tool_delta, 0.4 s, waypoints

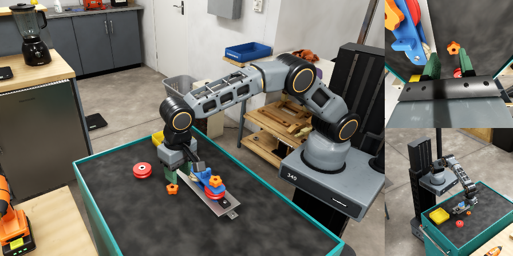R -38 521 585, -1 100 0, -72 -1 -70, 40. Base. Camera 598, 0 54 84, 100 0 0

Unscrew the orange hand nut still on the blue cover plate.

R530479471500500578500 B500500500
